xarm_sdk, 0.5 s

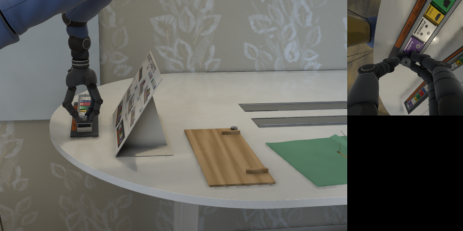R 494 48 1124, 1 0 -100, 99 17 1, 26, tips 0 -25 177, 15 24 178, -15 24 178. Base. Camera 26 -1664 1728, 41 85 -32, 90 -43 2
arm.set_servo_cartesian([493.8, 48.0, 1124.4, 179.4, 0.1, 99.6])
arm.set_gripper_position(147)
arm.move_thumb(0.0, -25.0, 176.7)
arm.move_index(15.2, 23.6, 177.8)
arm.move_middle(-15.2, 24.2, 178.5)
base.move(0.0, 0.0, 0.0)

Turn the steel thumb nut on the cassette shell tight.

arm.set_servo_cartesian([493.6, 48.9, 1124.4, 179.5, 0.0, 82.8])
arm.set_gripper_position(0)
arm.move_thumb(0.0, -13.2, 173.9)
arm.move_index(15.2, 14.6, 176.4)
arm.move_middle(-15.2, 13.2, 176.1)
base.move(0.1, 0.0, 0.0)
